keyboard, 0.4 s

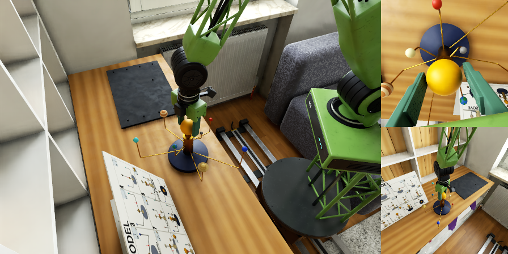R -3 622 543, 0 100 0, 68 0 -74, 61. Base. Camera 786, 1 75 66, 100 -1 0

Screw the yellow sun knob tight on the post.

> q35
